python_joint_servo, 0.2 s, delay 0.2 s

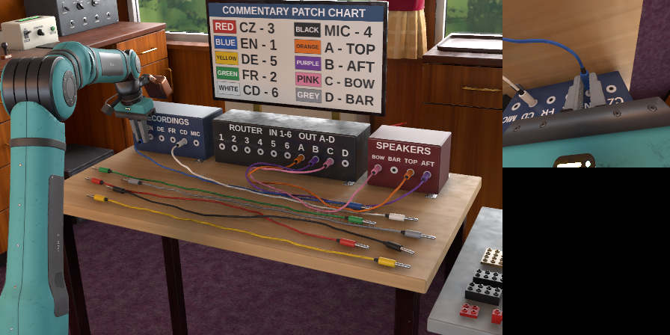R joints -40 21 82 -6 65 26, 715 532 60, 21 6 -98, -29 96 0, 12. Camera -292 -977 648, 64 68 -36, 71 -70 -5
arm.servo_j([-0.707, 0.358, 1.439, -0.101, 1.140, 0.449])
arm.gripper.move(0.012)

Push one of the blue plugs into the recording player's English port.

arm.servo_j([-0.697, 0.389, 1.395, -0.096, 1.144, 0.432])
arm.gripper.move(0.000)
